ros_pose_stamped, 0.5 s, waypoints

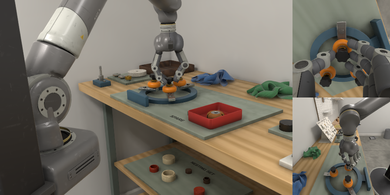R 683 -71 104, 0 0 -100, -39 92 0, 30, tips 0 -25 175, 30 22 177, 0 28 178, -30 21 177. Base. Camera -459 -531 390, 86 43 -28, 43 -90 -6
pose: {position: {x: 0.6829, y: -0.0706, z: 0.1038}, orientation: {x: -0.201, y: 0.980, z: 0.001, w: 0.000}}
gripper: {position: 0.0300}
thumb: {thumb_x: 0.0000, thumb_y: -0.0250, thumb_z: 0.1751}
index: {index_x: 0.0303, index_y: 0.0216, index_z: 0.1772}
middle: {middle_x: 0.0000, middle_y: 0.0283, middle_z: 0.1784}
ring: {ring_x: -0.0303, ring_y: 0.0209, ring_z: 0.1771}
base: {forward: 0.0000, left: 0.0000, turn_left: 0.000}

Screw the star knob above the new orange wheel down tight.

pose: {position: {x: 0.6802, y: -0.0696, z: 0.1038}, orientation: {x: 0.307, y: 0.952, z: 0.001, w: 0.001}}
gripper: {position: 0.0151}
thumb: {thumb_x: 0.0000, thumb_y: -0.0199, thumb_z: 0.1741}
index: {index_x: 0.0303, index_y: 0.0183, index_z: 0.1772}
middle: {middle_x: 0.0000, middle_y: 0.0192, middle_z: 0.1768}
ring: {ring_x: -0.0303, ring_y: 0.0189, ring_z: 0.1771}
base: {forward: 0.0009, left: 0.0000, turn_left: 0.000}
